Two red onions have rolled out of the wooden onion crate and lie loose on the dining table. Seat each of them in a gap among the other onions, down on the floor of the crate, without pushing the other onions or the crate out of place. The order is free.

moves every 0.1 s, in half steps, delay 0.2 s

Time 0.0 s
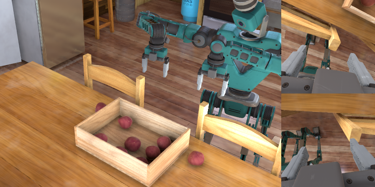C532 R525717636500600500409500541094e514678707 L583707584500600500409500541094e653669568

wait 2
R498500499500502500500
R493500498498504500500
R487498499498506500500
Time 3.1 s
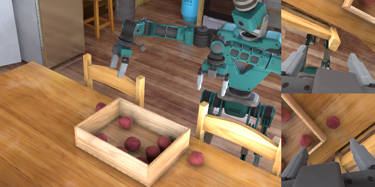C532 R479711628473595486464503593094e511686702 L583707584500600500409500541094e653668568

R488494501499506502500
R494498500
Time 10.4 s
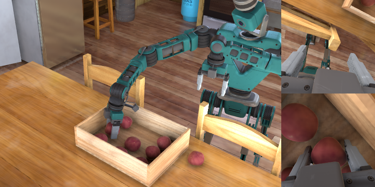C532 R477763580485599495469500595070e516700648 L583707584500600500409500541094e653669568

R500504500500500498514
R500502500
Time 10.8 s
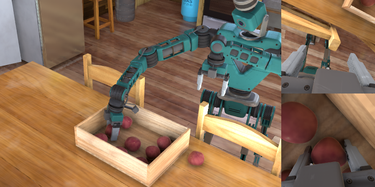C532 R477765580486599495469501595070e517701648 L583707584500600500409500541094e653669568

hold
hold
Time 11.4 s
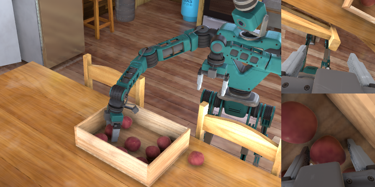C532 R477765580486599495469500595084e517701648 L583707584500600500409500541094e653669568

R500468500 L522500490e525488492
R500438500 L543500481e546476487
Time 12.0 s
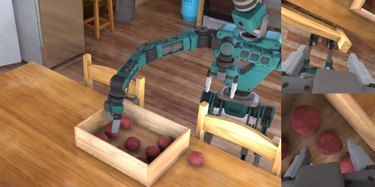C532 R478750579486599495469501595084e515696649 L593707579500600500409500541094e662666565

R593470460501502498504 L526500489
R597480459501504496500
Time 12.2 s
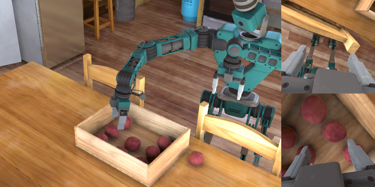C532 R486744576485599495469501595084e515694649 L599707577499600500409499541094e668667563

R599484459501504496500 L501500498
R600486461501502496500
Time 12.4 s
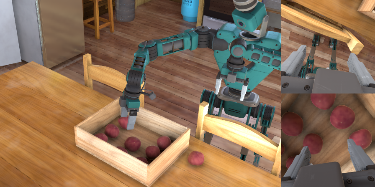C532 R497741571486599495470500595084e516693647 L601707576500600500409499541094e671667562

R599486459501502496500
R597486459501502498500
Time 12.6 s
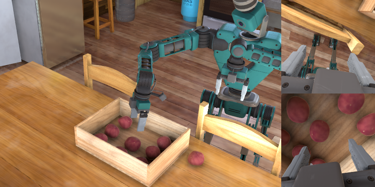C532 R508739567488599496471500596088e518692643 L601707576500600500409500541094e672667562

R598486461501502498500
R600486461501502496500
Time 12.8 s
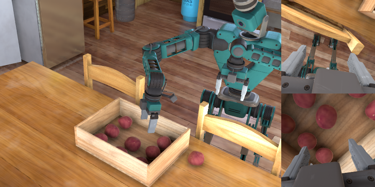C532 R519738562489599496472500596088e521692639 L601707576500600500409500541094e672667562

R599484459501502496500
R597484459501504496500
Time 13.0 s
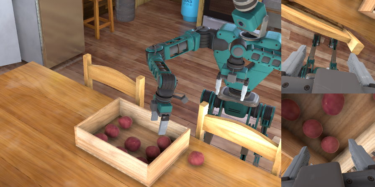C532 R530736558490599497473500596088e524691634 L601707576500600500409500541094e672667562

R597488459
R599496459501502498500
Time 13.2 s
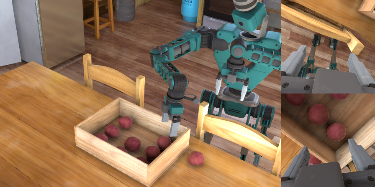C532 R541735553491600498474500597088e529691628 L601707576500600500409500541094e672667562

R597506459501502496500
R582524465
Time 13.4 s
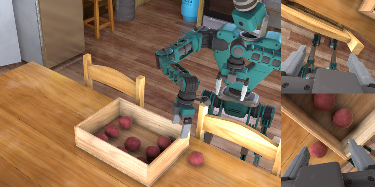C532 R551733549492600498475500597088e535690622 L601707576500600500409500541094e672667562

R562542474500502498500 L500500500
R535542485
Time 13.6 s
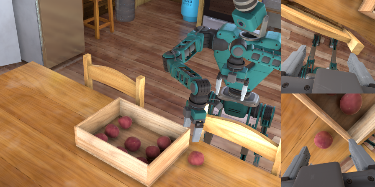C532 R562735545494600499476500597088e543689617 L601707576500600500409500541094e671667562

R513532493
R501516498
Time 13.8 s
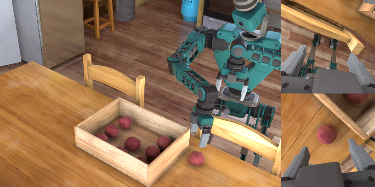C532 R568740542494600499476500597088e548691613 L601707576500600500409500541094e672667562

R500506500
hold
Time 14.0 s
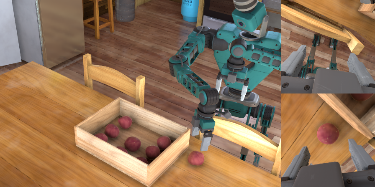C532 R568742542494600499477500597088e550693613 L601707576500600500409500541094e672667562

hold
hold
hold
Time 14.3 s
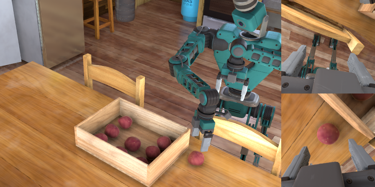C532 R569743542494600499476500597088e550693613 L601707576500600500409500541094e672667562

R498512500
R498528499500502498500
R498552499501502498500
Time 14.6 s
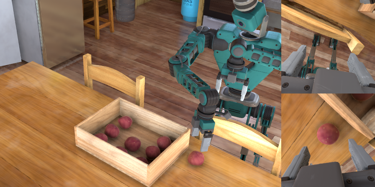C532 R568743542494600499476500597088e550693613 L601707576500600500409500541094e672667562

R498568499
R498572499
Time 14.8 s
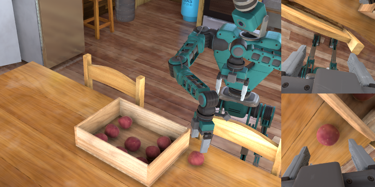C532 R568746542495600499477500597088e550695613 L601707576500600500409500541094e672667562

R498566499500500500493
R498554499
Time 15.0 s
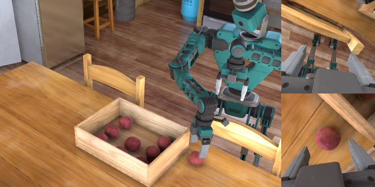C532 R568753542495600499477499597088e551698613 L601707576500600500409500541094e672667562

R500540500
R500526500
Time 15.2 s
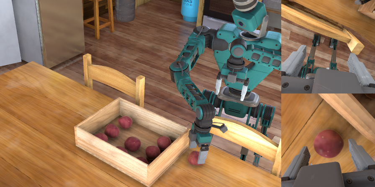C532 R568761542495600500477499597088e552701613 L601707576500600500409500541094e672667562

R500516500
R500508500
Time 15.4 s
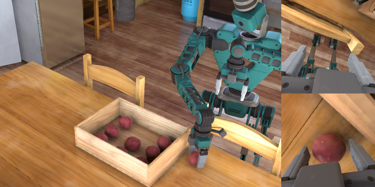C532 R568765541495600500477499597088e553704613 L601707576500600500409500541094e672667562

R500502500500500500496
hold
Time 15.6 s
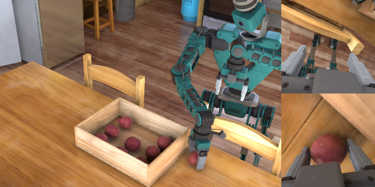C532 R567767542495600500477499597081e553704613 L601707576500600500409500541094e672667562

R500498500500500500493
R500500500
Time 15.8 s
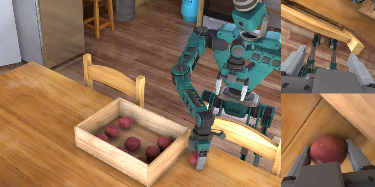C532 R567768542495600500477499597077e553705613 L601707576500600500409500541094e672667562

hold
hold
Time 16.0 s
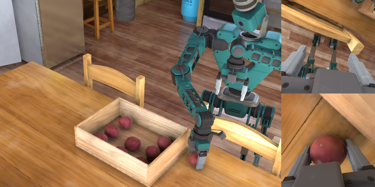C532 R568768542495600500477499597075e553705613 L601707576500600500409500541094e672667562

R500500500500500500493
R500500500500500500504
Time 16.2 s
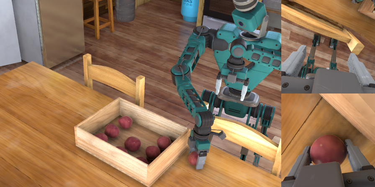C532 R567768542495600500477499597074e553705613 L601707576500600500409500541094e672667562

hold
hold
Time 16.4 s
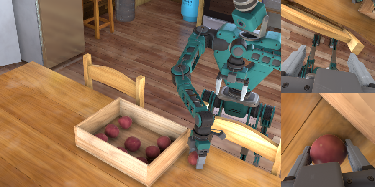C532 R567768542495600500477499597074e553705613 L601707576500600500409500541094e672667562

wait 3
R500486500
R500470500
R500442500
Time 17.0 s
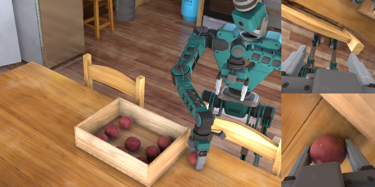C532 R567767542495600500477499597074e553705613 L601707576500600500409500541094e672667562

R498420500500498500500
R495406503500496500500
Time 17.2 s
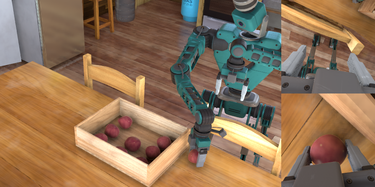C532 R567763542495600500477499597074e553703613 L601707576500600500409500541094e672667562

R491402506500492500500
R483402513500488500500
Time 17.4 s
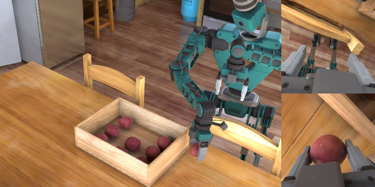C532 R567753542495600499476500597074e551699613 L601707576500600500409500541094e672667562

R474406519500486500500
R456420529500486500500
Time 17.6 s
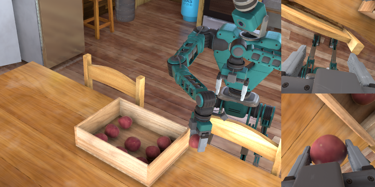C532 R566742542495600499473500596074e548694614 L601707576500600500409500541094e672667562

R442440541500486500500
R428474549502486500500
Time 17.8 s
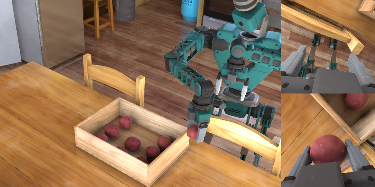C532 R562732545495600498468500595074e545689615 L601707576500600500409500541094e672667562

R421504555502484500500
R419526555500484500500
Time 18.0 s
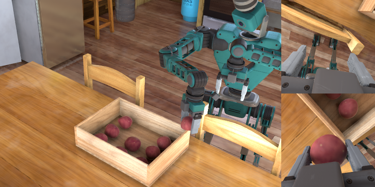C532 R555727550495600497462501593074e539686619 L601707576500600500409500541094e672667562

R421534555500486500500
R423536554500486500500
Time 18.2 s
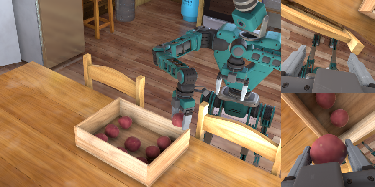C532 R546728556495600497457500590074e532687625 L601707576500600500409500541094e672667562

R422536552500484500500
R422538552502486500500
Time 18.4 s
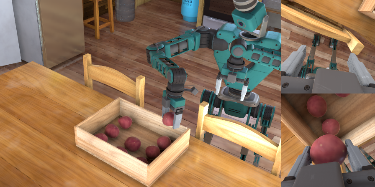C532 R538732562496600497452500588074e525689633 L601707576500600500409500541094e672667562

R426542551500486500500
R433544545500486500500
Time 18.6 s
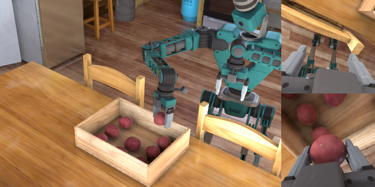C532 R529736568496600497447501585074e520691640 L601707576500600500409500541094e672667562

R444542539500488500500
R465534523500492500500
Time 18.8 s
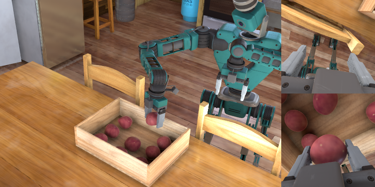C532 R521741573496600496442501582074e516693647 L601707576500600500409500541094e672667562

R483524513
R495512503
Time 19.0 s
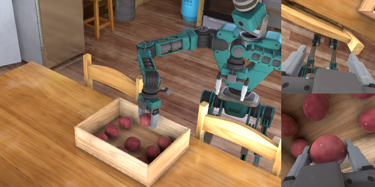C532 R515746577496600496439501579074e514695652 L601707576500600500409500541094e672667562

hold
R500500500
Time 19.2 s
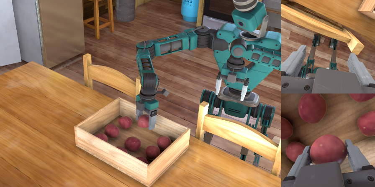C532 R514748578496600496438501579074e514696653 L601707576500600500409500541094e672667562

hold
R500502500
R502514500
R502528500500498502500
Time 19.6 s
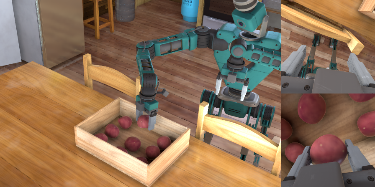C532 R514748578496600496438501579074e514696654 L601707576500600500409500541094e672667562

R500546500
R500556500
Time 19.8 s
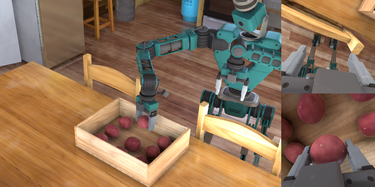C532 R514749578496600496438501579074e514696654 L601707576500600500409500541094e672667562

R500554500
R500542500
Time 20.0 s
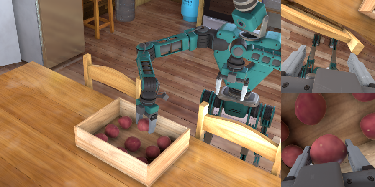C532 R514754578496600496438500578074e514698653 L601707576500600500409500541094e672667562

R500528500
R500516500
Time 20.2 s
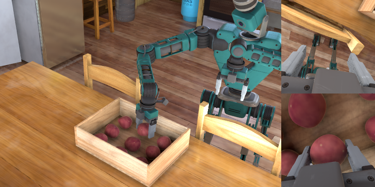C532 R514760578496600497438500578074e514701653 L601707576500600500409500541094e672667562

R500510500
R500506500500500500514
